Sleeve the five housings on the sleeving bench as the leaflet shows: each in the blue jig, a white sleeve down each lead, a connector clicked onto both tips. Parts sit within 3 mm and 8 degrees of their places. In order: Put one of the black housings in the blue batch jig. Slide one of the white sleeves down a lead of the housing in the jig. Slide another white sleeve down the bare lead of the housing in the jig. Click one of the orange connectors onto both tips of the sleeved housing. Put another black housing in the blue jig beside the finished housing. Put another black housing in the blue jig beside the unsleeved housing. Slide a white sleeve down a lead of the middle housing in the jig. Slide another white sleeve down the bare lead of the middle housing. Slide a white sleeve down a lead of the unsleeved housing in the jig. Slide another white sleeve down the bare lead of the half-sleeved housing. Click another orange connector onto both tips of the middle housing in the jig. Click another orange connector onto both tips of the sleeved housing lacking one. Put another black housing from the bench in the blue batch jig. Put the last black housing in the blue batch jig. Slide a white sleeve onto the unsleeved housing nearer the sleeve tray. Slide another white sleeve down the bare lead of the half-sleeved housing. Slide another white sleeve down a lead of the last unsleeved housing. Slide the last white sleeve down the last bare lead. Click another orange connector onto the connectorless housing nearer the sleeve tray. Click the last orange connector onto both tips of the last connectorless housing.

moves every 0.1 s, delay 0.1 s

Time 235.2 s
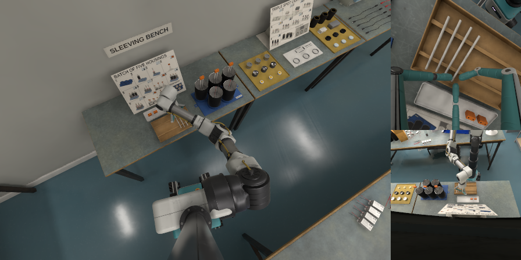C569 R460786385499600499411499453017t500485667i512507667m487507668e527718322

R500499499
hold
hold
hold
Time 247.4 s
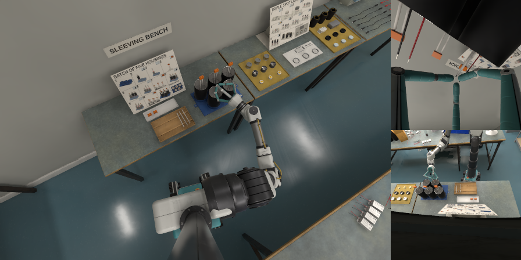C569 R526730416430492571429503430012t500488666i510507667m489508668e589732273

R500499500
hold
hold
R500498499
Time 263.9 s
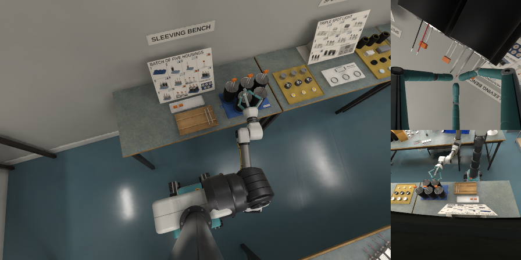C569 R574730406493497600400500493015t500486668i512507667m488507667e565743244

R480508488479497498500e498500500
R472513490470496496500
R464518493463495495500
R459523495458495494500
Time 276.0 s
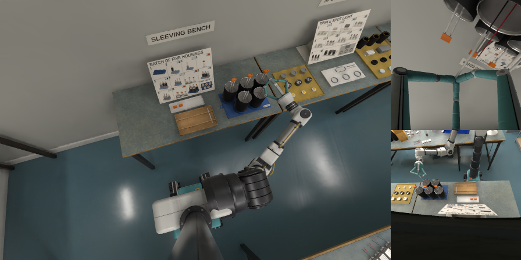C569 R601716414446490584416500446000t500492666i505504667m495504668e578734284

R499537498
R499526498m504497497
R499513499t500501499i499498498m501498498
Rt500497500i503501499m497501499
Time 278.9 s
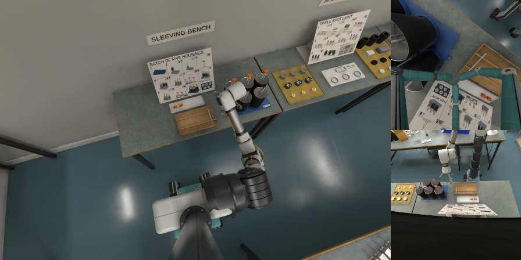C569 R536757393490596527405499468017t500485668i513507668m487507667e570733296

R451561512480504493500
R462555509485503495500
R472546506489502496500
R484534503494501498500
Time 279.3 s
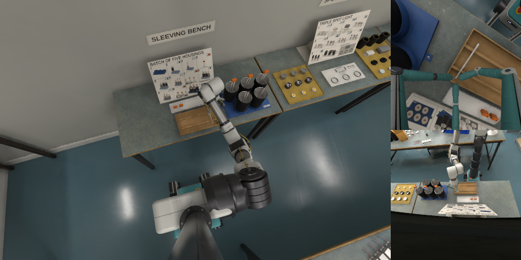C569 R522778395499600504404500472017t500485668i513507668m487507667e555730309

R492521501
R498511499
hold
hold
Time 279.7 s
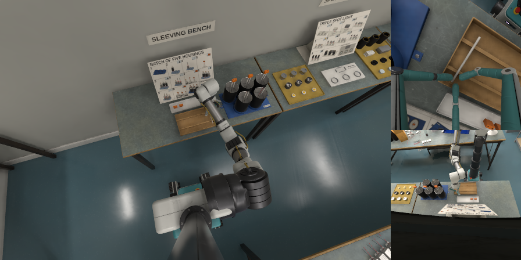C569 R519786396500600500404500473017t500485668i513507668m487507667e551728311

hold
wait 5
R499502499
R499505499
R499508499
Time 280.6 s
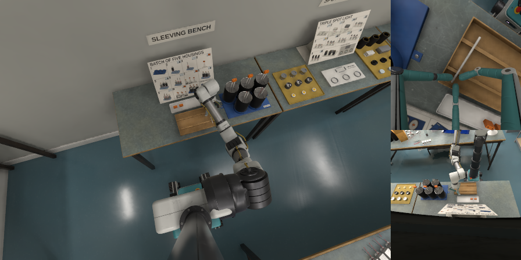C569 R519786396500600500404500473017t500485668i513507668m487507667e551729311

R499508499
hold
hold
hold
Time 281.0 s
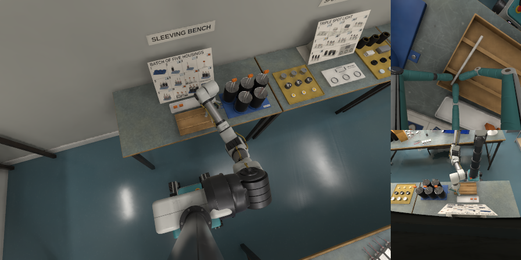C569 R519789396500600500404500473017t500485668i513507668m487507667e551729310

Rt500505500i496498500m504498500
hold
Rt500505500i496498500m504498500
Rt500505500i496498500m504498500
Rt500502500i496498500m504498500
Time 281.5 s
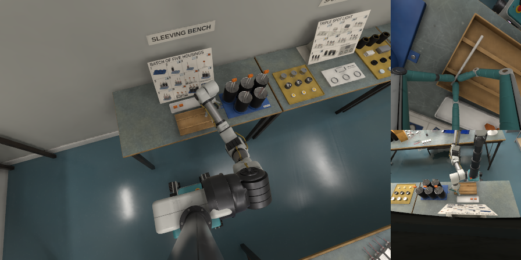C569 R519789396500600500404500473008t500490668i509505667m491505667e551729310

Rt500499500i496497500m504497500
Ri496497500m505497499
Rt500501499i500499500m501499499
Rt500505498i498498498m503498498
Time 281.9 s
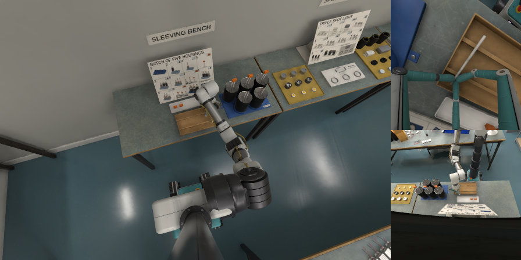C569 R519789396500600500404500473003t500490668i505504668m494504668e551729311

Rt500506497i496497497m504497497
hold
Rm504497497
hold
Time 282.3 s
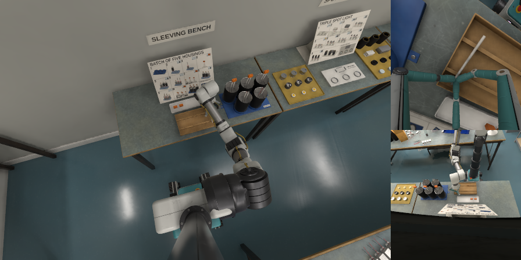C569 R519789396500600500404500473001t500492667i505504667m495504668e551729311

hold
R499496499
R500492499
R505482497504501501500
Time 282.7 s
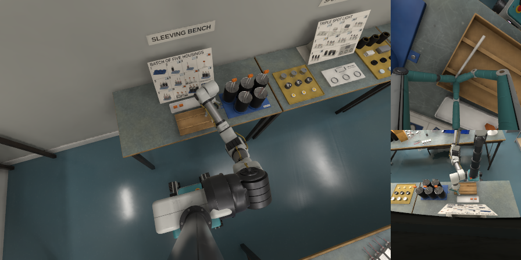C569 R519789396500600500404500473001t500493667i505504667m495504668e551729310

R512473495508501502500
R526463491517503504500
R538455488525504507500e545520448
R551449483534505508500e555523426
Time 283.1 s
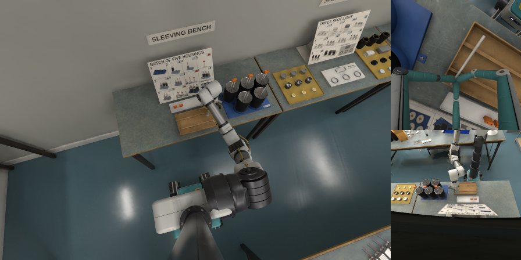C569 R523782395498600508403500474001t500493667i505504667m495504668e556731306

R558445481539505509500e557519410
R563443480541506509500e553513402
R564442482541506508500e543505401
R564442485538505507500e532499408
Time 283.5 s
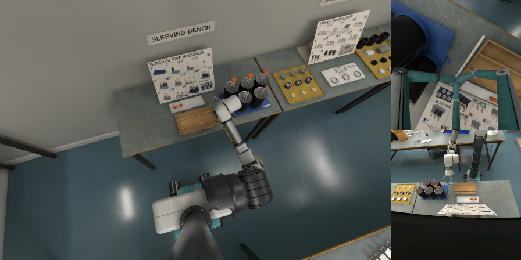C569 R540764393490587548402500480000t500493666i505504667m495504668e573738279

R563442490535505505500e521495420
R561442499533505504500e514493439
R559443508531505503500e509494458
R556443519529504503500e508495478
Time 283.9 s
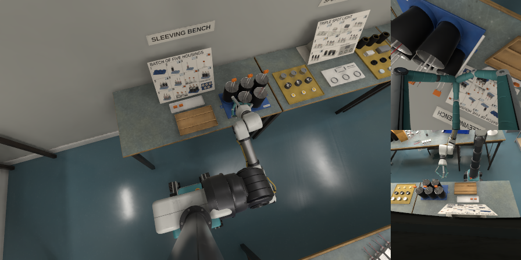C569 R561743392488559580401499486000t500493666i505504667m495504668e582737252

R554443527528504503500
R552443533527504503500
R551444534526504502500
R549447534525504502500
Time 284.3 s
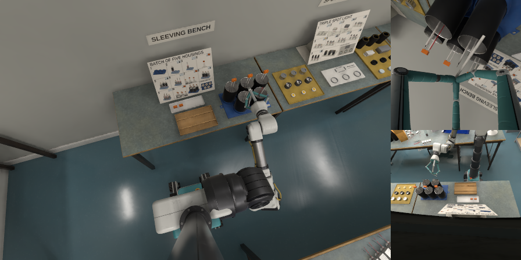C569 R580722401490530595401500490000t500493666i505504667m495504668e585735248

R545452532523504501500
R537463526519503501500e505498522
R528474519514503501500e503498518
R516487511509502501500e501499511
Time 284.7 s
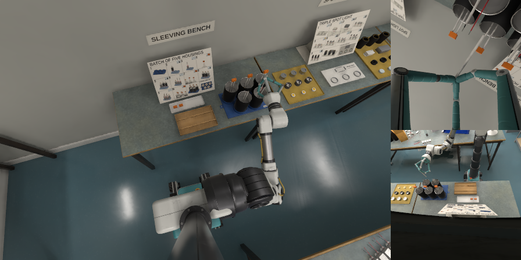C569 R596704413494504600400500494000t500493666i505504667m495504668e589734255

R508496505e501500505
hold
hold
hold
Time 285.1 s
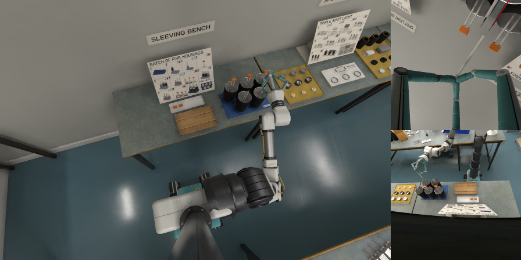C569 R600701416495496600400500495000t500493666i505504667m495504668e589734258

hold
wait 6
R498499498501500500500
R498499497502500499500
R497501496503500499500
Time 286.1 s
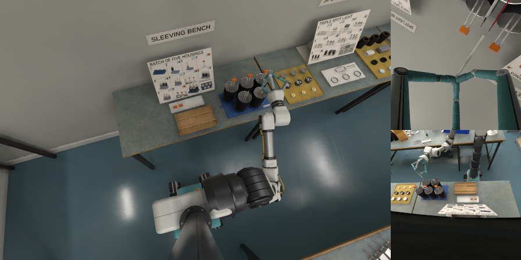C569 R600701416495496600400500495000t500493666i505504667m495504668e588734258

R497501496503500499500
R497502497
R497502497502500499500
R498501498
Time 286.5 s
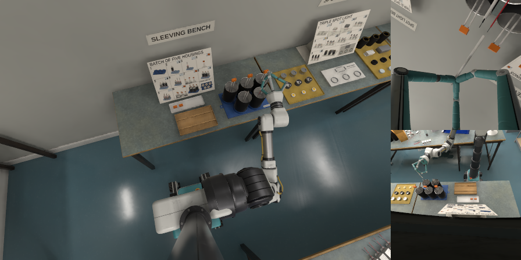C569 R600702415495493600400501495000t500493666i505504667m495504668e587735257

hold
R499499499500500500500
hold
hold
hold
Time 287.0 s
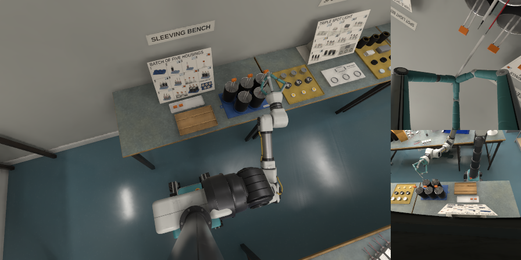C569 R599703415495492600400501495000t500493666i505504667m495504668e587735256

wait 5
R499500498
R499502498
R499505498
R499507498
R499507499
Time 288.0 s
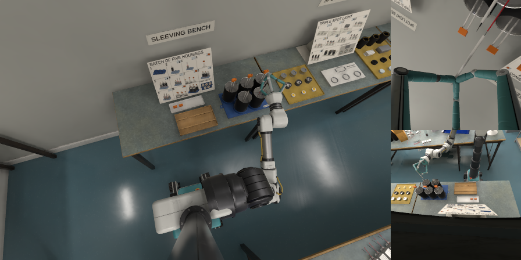C569 R599704415495492600400501495000t500493666i505504667m495504668e587735256

R499507499
hold
hold
R499499498
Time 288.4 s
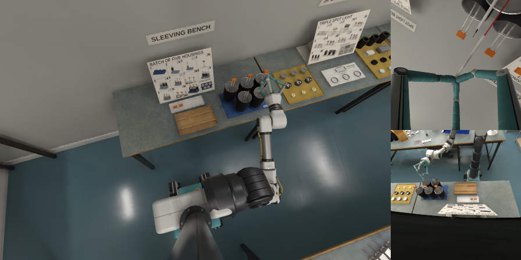C569 R599707415495492600400501495000t500493666i505504667m495504668e586735255

hold
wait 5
R499507499
R499516499
R499530499
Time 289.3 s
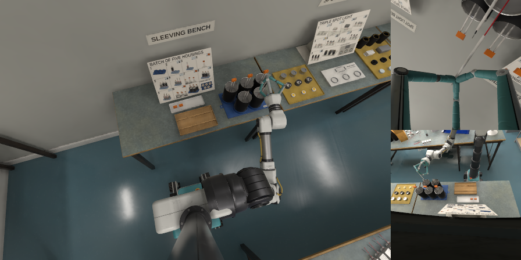C569 R599708415495493600400501495000t500493666i505504667m495504668e586735255

R499539499
R499545499
R499545499
R500536498
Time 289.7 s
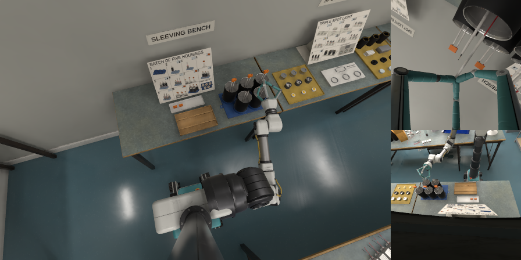C569 R599721415495492600400501495000t500493666i505504667m495504668e586735253

R499525498
R499512498t500501500i499498498m501498498
Rt500497500i503501499m497501498
R499500499t500494501i506502500m494503499
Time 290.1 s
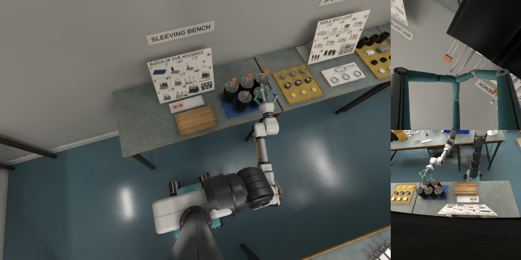C569 R599730415495492600400501495001t500492666i505504667m495504668e586735252

Ri506502500m494503500
Rt500497501i504502501
hold
hold
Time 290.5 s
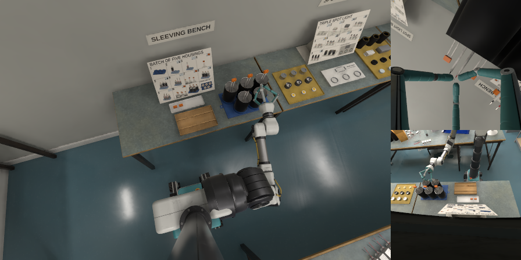C569 R599730415495492600400501495014t500487667i511506667m489507667e586735252

Rm500499500
hold
R499498496
R498497493t500497500i502501500m498502500
R492494485498498500500t500492500i507504500m493505500
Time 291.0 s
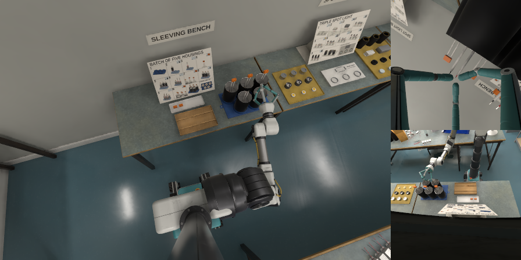C569 R599730414495492600400501495014t500486668i512507668m488506667e586735252

R483489478497496500500t500492500i507504500m493504500
R470483469494493499500
R457479463491490498500m498501500e515486465
R446478461489487498500e522480466
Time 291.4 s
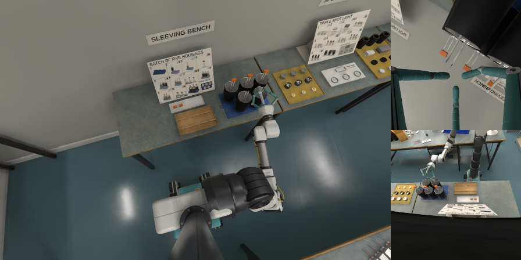C569 R593727407490497599400501490031t500478668i519511668m481511667e587734245

R438481463487485497500
R434492472485482496500
R432503483482480495500
R431517496480477493500e562456533
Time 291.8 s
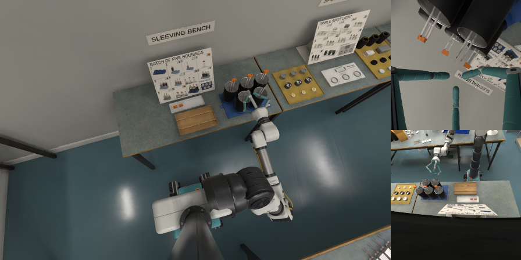C569 R572723396474513596404502473031t500478668i519511668m481511667e593728236

R430527505478474491500e565449557
R429534510478471488500e564440579
R430535512477470485500
R436533512479472484500e537439598
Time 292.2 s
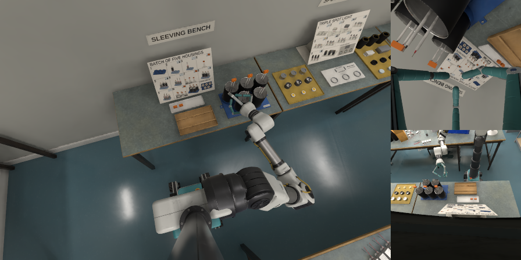C569 R546734397450539578416502446031t500478668i519511668m481511667e612715251

R445530511482475483500e510464588
R448529511484477483500e480499575
R444528511485475481500e453527572
R437528511485472479500e435533577
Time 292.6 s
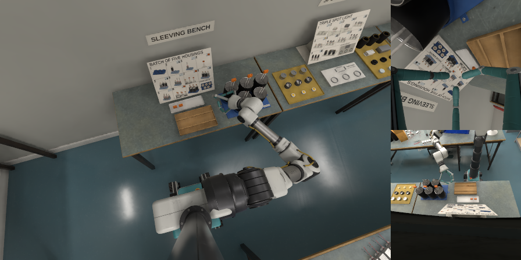C569 R526747399442563551435502424031t500478668i519511668m481511667e617703280

R431528511485470477500e426522584
R430529511487469474500e422506586
R431529511490468472500e416494583
R432529511492468470500
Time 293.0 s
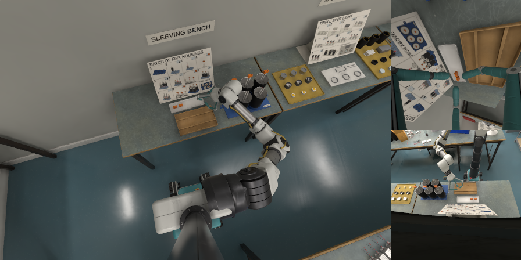C569 R504760400449584520466501406031t500478668i519511668m481511667e595712306

R432529510495468470500
R433530509498469470500
R438531507501471472500
R446532505503475475500
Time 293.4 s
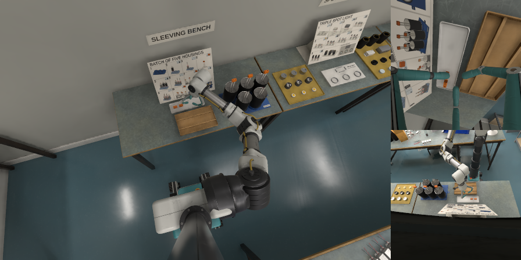C569 R484772402477597499503500400031t500478668i519511668m481511667e563707330

R459531503504481481500
R473528502503487487500
R486521501503493493500
R494515500
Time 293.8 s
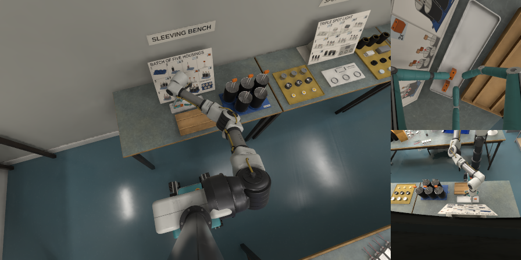C569 R474783404499600499525499403031t500478668i519511668m481511667e538702337

hold
hold
hold
R499499499500500500500
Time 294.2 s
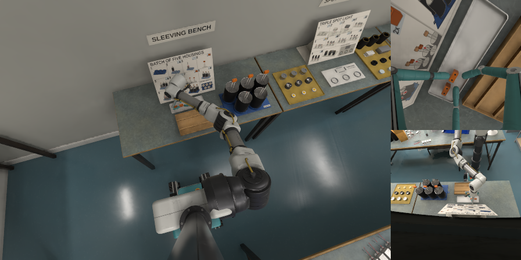C569 R473786404500600500526500404031t500478668i519511668m481511667e534702336

hold
hold
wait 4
R500502498500498500500
R501506497500496500500t500502500i499499500m502499500
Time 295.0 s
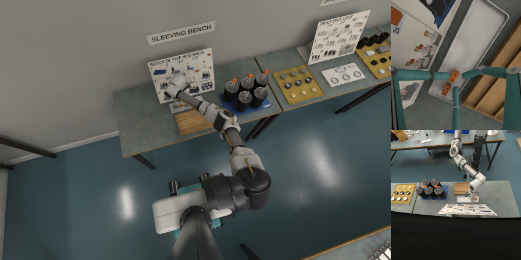C569 R472786404500600500527500404031t500478668i519511668m481511667e533702336

R501507497t500503498i496498498m503498498
R500505498t500502500i498499500m501499500
R499503499t500502499i498499499m502499499
R499503498t500505498i495497497m506497498
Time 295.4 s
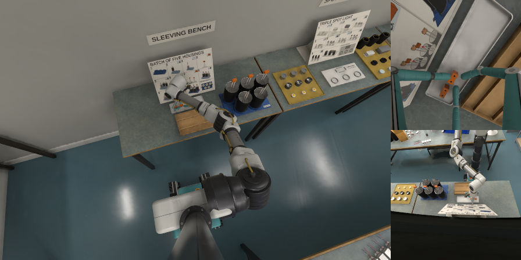C569 R473788404500600500530500405026t500480667i516509667m483510666e533703336

R499503498t500503501i498499501m503498501
R500503499t500502500i497498500m502498500
R500504499t500506497i493496497m506496497
R500504499t500511493i487492492m512493492
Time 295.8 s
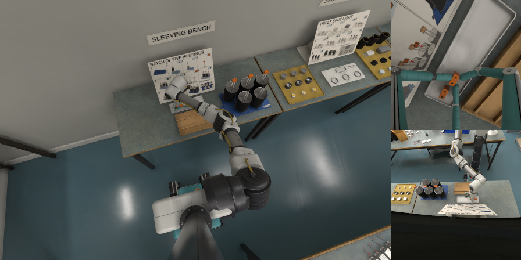C569 R473789404500600500530500405019t500484667i513508667m486508667e533703335

R500503499
R500502499t500512495i490492494m510492495
Ri492491495m507492496
Ri493491496m506492497
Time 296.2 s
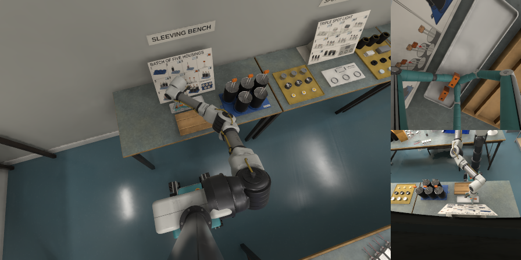C569 R473791404500600500530500405009t500486665i506508663m494508663e532703336

R500502498
hold
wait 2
R500498498t500517490i489487491m510488492
R501494498t500518489i487486490m512487491
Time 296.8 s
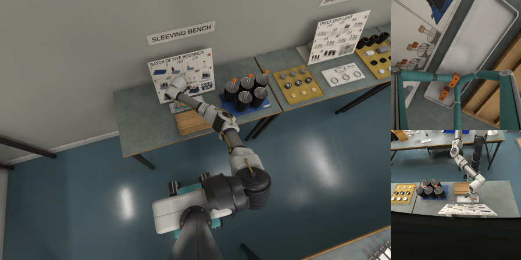C569 R473790405500600500530500405009t500486665i505507664m494507663e532703336

R506485497i487486489m512486490
R512476496t500517491i488485488
R525468493499500500500
R539465490
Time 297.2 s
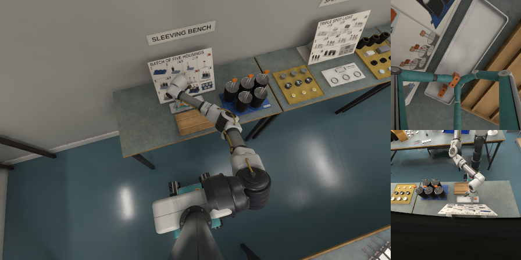C569 R475786404500600500530500405008t500487664i504507665m495507664e536703336

R554463487497500499500
R563463484
R568463483497500499500
R570464482496500499500
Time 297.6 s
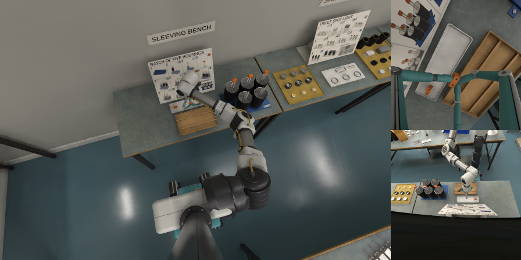C569 R493774399500600498530498405008t500487664i504507665m495507664e555703335

R571464483496500498500
R570463483496499498500
R570463483t500516492i489484488m511485489e561474488
R570463482496500499500e561468486
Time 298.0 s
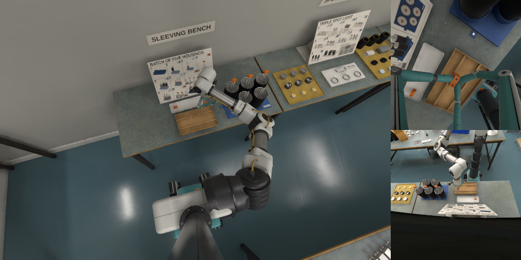C569 R517762393502600495530495405008t500487664i504507665m495507664e576699331

R570463483496500499500e558466483
R570464483496500499500e555462481
R569464487496500499500e550460481
R568463492496500499500e542462482
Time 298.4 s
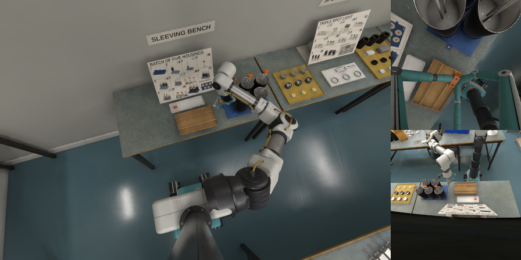C569 R540750388503600492530491405007t500487664i504507665m495507664e596688325

R565462503496500499500
R561462514497500499500e519470494
R557465524497500498500e508472503
R551469530497500498500e501471508
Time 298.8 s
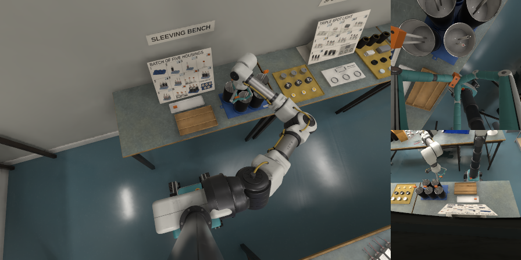C569 R562738389504599488530487406007t500487664i504507665m495507664e607676320

R541477528t500516492m510485489e496477511
R530486521e495485509
R517495512
R508499505
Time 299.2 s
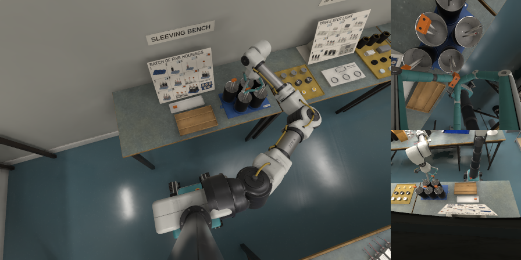C569 R576731398504599485530484406007t500487664i504507665m495507664e607668323

R502501501i490484487
hold
hold
Rt500516493m509484490
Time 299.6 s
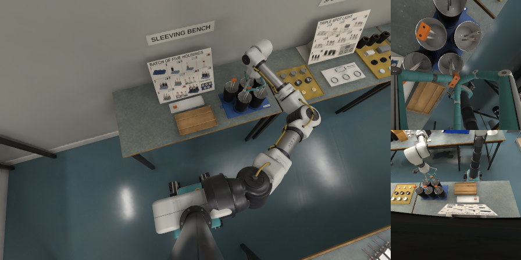C569 R577732399505599485530485406007t500487664i504507665m495507664e607668323

R499499498
hold
Ri491483488
hold
